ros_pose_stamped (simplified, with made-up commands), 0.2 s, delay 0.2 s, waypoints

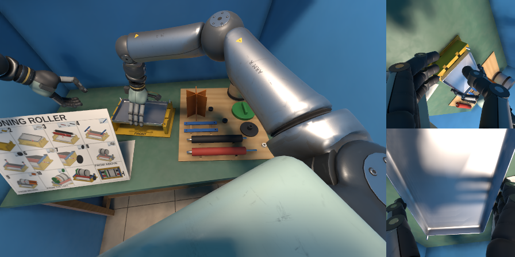R 662 -23 907, 10 16 -98, -85 52 0, 126, tips 0 -84 140, 23 81 142, 0 81 142, -23 80 143. L 758 189 1010, 17 -51 -85, 27 -80 53, 38, tips 0 29 145, 23 -27 147, 0 -27 147, -23 -27 146. Base. Head -27 54. Camera 122 -32 1414, 53 -27 -81, -45 -89 0
right_pose: {position: {x: 0.6616, y: -0.0230, z: 0.9070}, orientation: {x: -0.487, y: 0.868, z: 0.045, w: 0.083}}
right_gripper: {position: 0.1261}
right_thumb: {thumb_x: 0.0000, thumb_y: -0.0838, thumb_z: 0.1399}
right_index: {index_x: 0.0230, index_y: 0.0811, index_z: 0.1423}
right_middle: {middle_x: 0.0000, middle_y: 0.0808, middle_z: 0.1425}
right_ring: {ring_x: -0.0230, ring_y: 0.0804, ring_z: 0.1428}
left_pose: {position: {x: 0.7582, y: 0.1889, z: 1.0102}, orientation: {x: 0.948, y: 0.153, z: 0.043, w: 0.275}}
left_gripper: {position: 0.0384}
left_thumb: {thumb_x: 0.0000, thumb_y: 0.0289, thumb_z: 0.1447}
left_index: {index_x: 0.0230, index_y: -0.0272, index_z: 0.1468}
left_middle: {middle_x: 0.0000, middle_y: -0.0272, middle_z: 0.1465}
left_ring: {ring_x: -0.0230, ring_y: -0.0269, ring_z: 0.1463}
base: {forward: 0.0000, left: 0.0000, turn_left: 0.000}
head: {pan: -0.467, tilt: 0.937}

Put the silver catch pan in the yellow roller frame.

right_pose: {position: {x: 0.6618, y: -0.0223, z: 0.9020}, orientation: {x: -0.484, y: 0.872, z: 0.035, w: 0.068}}
right_thumb: {thumb_x: 0.0000, thumb_y: -0.0687, thumb_z: 0.1462}
right_index: {index_x: 0.0230, index_y: 0.0731, index_z: 0.1457}
right_middle: {middle_x: 0.0000, middle_y: 0.0735, middle_z: 0.1461}
right_ring: {ring_x: -0.0230, ring_y: 0.0730, ring_z: 0.1464}
left_pose: {position: {x: 0.7583, y: 0.1894, z: 1.0099}, orientation: {x: 0.948, y: 0.153, z: 0.043, w: 0.274}}
left_gripper: {position: 0.0395}
left_thumb: {thumb_x: 0.0000, thumb_y: 0.0294, thumb_z: 0.1443}
left_index: {index_x: 0.0230, index_y: -0.0271, index_z: 0.1468}
left_middle: {middle_x: 0.0000, middle_y: -0.0275, middle_z: 0.1467}
left_ring: {ring_x: -0.0230, ring_y: -0.0263, ring_z: 0.1463}
base: {forward: -0.0001, left: -0.0002, turn_left: -0.001}
